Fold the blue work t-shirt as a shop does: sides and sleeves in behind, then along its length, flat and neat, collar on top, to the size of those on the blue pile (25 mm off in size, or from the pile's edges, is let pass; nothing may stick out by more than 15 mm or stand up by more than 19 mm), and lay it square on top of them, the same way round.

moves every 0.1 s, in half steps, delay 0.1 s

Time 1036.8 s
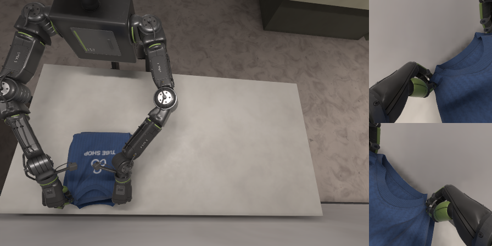C571 R392719227503599485516485403000t514543623i523554626m501551624r489543556l478541551e352661325 L450718229499599486510514598000t521454622i528443627m505459619r490457556l478458551e497659322

hold
L501498503
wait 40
R501498503498500499500t504522489i497487494m504491495r500500501 L499498502t498479489i493517493m500499500
R500498500t502505497i499500498m504503499r500499502l500500502 L500498500t496497497i495504497m501486504r500501504l501502502
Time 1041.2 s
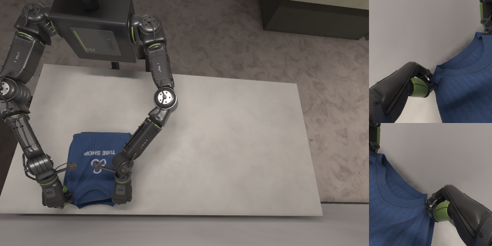C571 R392719227503599484516484403000t515543623i523554626m503551624r490543556l478541551e352661325 L450718229499599486510514598000t521454622i528443627m505459619r490457556l478458551e497659322

R500498500496500501500t500483501i500511499m502518501r500498506l501499503 L500498500497500501500t495520502i497488499m501474506r500502508l501502506
R500496500t499473502i500522500m501519501l501498507 L498498499496500501500t495529502i498483499m501471506r500501506l501502507
R500496500496500499500t499471502i500521500m501521501r500499507 L501498498t497531502i499482500m500480503
R503496499496500499500t500485501m501512501 L499496497496500501500t498518501i499489500m500486501r500500502l500501503
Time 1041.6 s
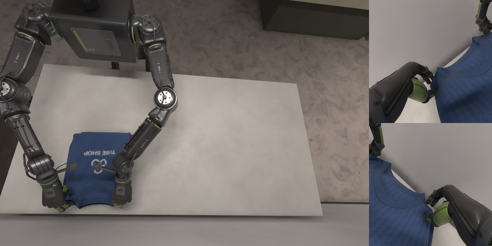C571 R392719226503598482516482403038t515520624i523574625m506572625r490540563l479539557e352661325 L450718228498599484510516598035t515479624i525427626m506430625r490459563l479460558e497659322

R501498498496500499500t500496500i500504500r500500502l500500502 L499496497t499510500r500500502
R500498500496500501500m500501500r500500502 Lt500506500m500496500r500500502
R500496500496500501500 L498498499496500499500t500504500r500500502
R501496498496500499500 L499498497496500501500t500502500r500501501
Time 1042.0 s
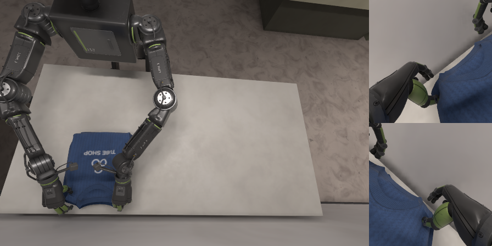C571 R392719225503598479516479404047t515516624i523578625m506577625r490540566l478539559e352661325 L450717227498598482510518598050t514488624i524422626m506423625r490459565l479461559e496660322

R501498498496500499500 L499498497t501500500
R502498501496500499500 L501498498497500501500t501499500
R502498501 L498498499496500499500t501498500
R500498500498500499500t500501500 Lt500497500
